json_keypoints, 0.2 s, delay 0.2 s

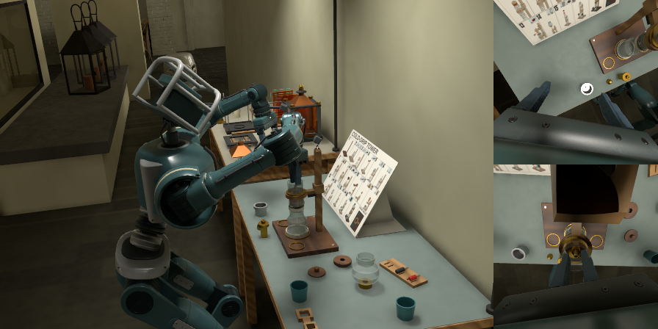R 424 8 225, 3 -1 -100, 27 -96 2, 21. L 400 277 269, 20 -15 -97, -61 -79 0, 92. Base. Camera 49 -1575 897, 12 93 -35, 99 -16 -7
{"right": {"points": [420.7, 9.3, 344.7, 418.2, 28.1, 224.4, 429.6, -11.6, 225.0]}, "left": {"points": [376.2, 294.9, 385.2, 365.7, 232.8, 268.7, 433.9, 321.5, 269.0]}, "base": [0.0, 0.0, 0.000]}

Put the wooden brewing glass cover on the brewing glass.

{"right": {"points": [421.1, 9.1, 368.1, 418.5, 27.8, 247.8, 429.8, -11.9, 248.4]}, "left": {"points": [376.5, 294.8, 385.1, 365.9, 232.8, 268.6, 434.2, 321.5, 268.9]}, "base": [0.1, -0.1, 0.000]}
